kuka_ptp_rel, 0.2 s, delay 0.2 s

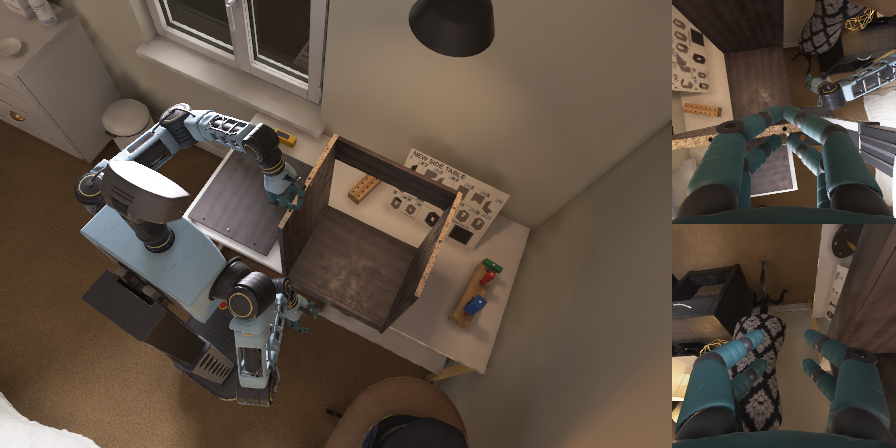R joints -44 25 -14 127 -19 -92 28, 181 -334 935, 0 -50 -87, 100 0 0, 40, tips 19 -28 131, 19 28 131, -19 28 131, -19 -28 131. L joints 91 -3 -62 91 91 -94 92, 347 -163 1376, -2 -41 -91, -100 4 1, 0, tips 19 6 130, 19 -7 131, -19 -10 131, -19 10 131. Torso joints 929. Base. Camera -85 -476 2448, 38 15 -91, 54 -84 8

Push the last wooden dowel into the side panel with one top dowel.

R: GRIP(39.8)
L: PTP_REL {A1 -0.69, A2 -0.31, A3 -0.82, A4 0.24, A5 -0.76, A6 0.76, A7 0.19}
